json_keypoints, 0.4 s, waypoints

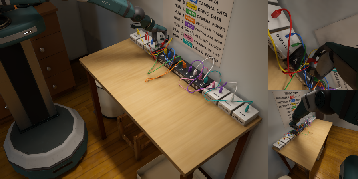R 417 709 88, 41 2 -91, -5 100 0, 5, tips 18 33 106, 19 61 108, 6 45 63. Base. Camera 1348 -63 897, -62 38 -68, 56 83 -5
{"arm": {"points": [367.1, 707.2, 197.1, 417.1, 696.7, 87.9, 416.0, 721.6, 87.8], "thumb": [18.4, 33.2, 106.4], "index": [18.8, 60.8, 107.8], "middle": [6.3, 45.4, 62.8]}, "base": [0.0, 0.0, 0.000]}

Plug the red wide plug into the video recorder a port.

{"arm": {"points": [365.0, 715.1, 172.1, 416.0, 708.5, 63.3, 414.8, 728.5, 63.3], "thumb": [18.4, 38.2, 104.4], "index": [18.8, 55.8, 105.8], "middle": [6.2, 45.5, 62.8]}}
